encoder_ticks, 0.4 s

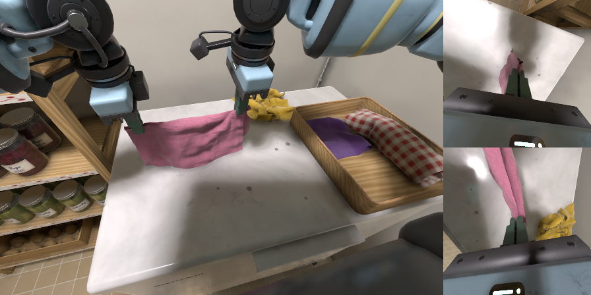R joints 141 36 -93 102 98 -91 -23, 529 -150 149, 18 1 -98, 98 -1 18, 2. L joints 140 23 -92 97 -82 90 -17, 527 72 146, 17 0 -98, 98 0 17, 2. Torso joints 342. Base. Camera 212 -21 391, 65 -18 -74, -26 -96 0
3651,2453,993,3212,3164,1016,1790,2,3642,2315,1002,3149,1114,3077,1856,2,342,0,0,2048

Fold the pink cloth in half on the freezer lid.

3631,2474,986,3270,3128,1046,1832,0,3628,2329,987,3212,1074,3051,1900,0,342,0,0,2048
